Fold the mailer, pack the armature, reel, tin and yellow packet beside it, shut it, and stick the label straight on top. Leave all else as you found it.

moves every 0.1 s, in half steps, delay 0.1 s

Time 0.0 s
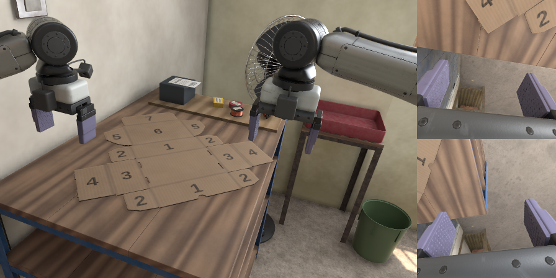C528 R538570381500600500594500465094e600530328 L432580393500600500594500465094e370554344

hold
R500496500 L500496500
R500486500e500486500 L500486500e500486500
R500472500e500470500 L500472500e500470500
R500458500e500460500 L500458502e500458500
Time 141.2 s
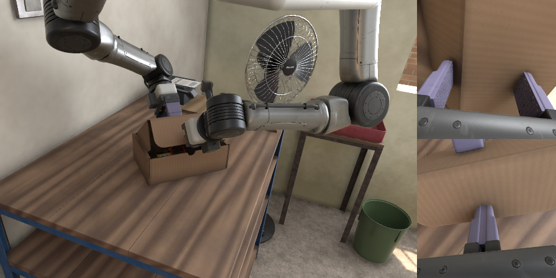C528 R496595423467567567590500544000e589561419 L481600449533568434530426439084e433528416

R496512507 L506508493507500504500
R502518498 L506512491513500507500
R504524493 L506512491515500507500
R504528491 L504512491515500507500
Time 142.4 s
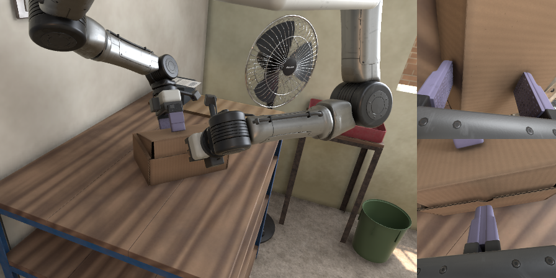C528 R499600416467567567590500544000e590560416 L482604447525583450537445425084e427527412

R504494493 L501518496505500503500
L501518496504500503500
L501516496504502503500
L501514496
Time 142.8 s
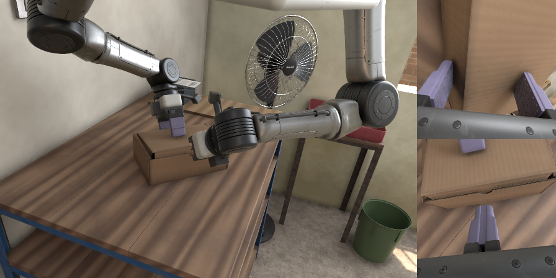C528 R501597413467567567590500544000e591559414 L482607447523586454538449423084e428528411

L500514498500500500500
L498512498
L498512498
hold
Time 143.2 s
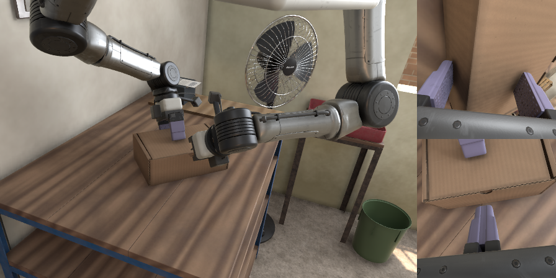C528 R501597413467567567590500544000e591559414 L482609447522586455538450422084e428529411

hold
hold
R513494507503496496533 L497496504
R527488516505492495500 L494482511
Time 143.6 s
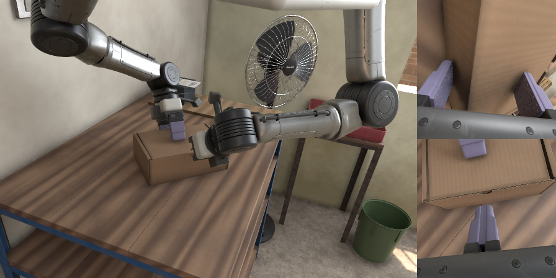C528 R501597413467567567590500544000e591559414 L482609447523586454538449423084e429529411

R549480529510484490500e549496541 L492460519
R567472542515478485500e568490559 L492442521504500501460
R582466558520472482500e582482576 L497426514509500504460
R586464567521468480500e588472588 L507420504513500507460
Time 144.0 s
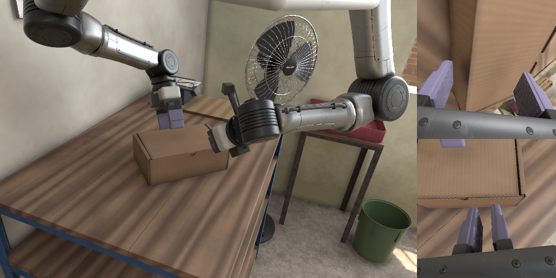C528 R513592421464564568582488555020e601558422 L480600450522587456538451422084e426525412

R571468580523466478500e576470599 L514426491515500507460
R549476592523466478500e556470605 L518440483515500507460
R519486606523466478500e532472613 L516456481513500507460
R500492618523466478500e517472616 L513472484509500504460
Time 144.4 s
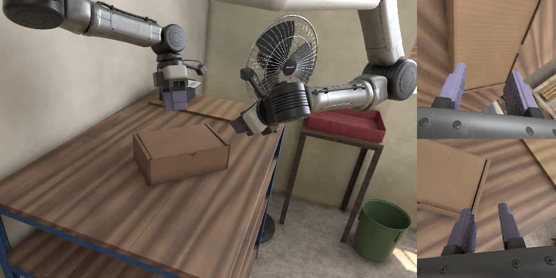C528 R526586438456559567562466571033e617552443 L483585448517593467541463417049e418517412

R488496626525466479500e506470618 L507488493504500503460
R484498627525466479500e501462615 L502498498500500500464
R482500627523466478500e500454610 L500500500
R482500627521466478500e499446606
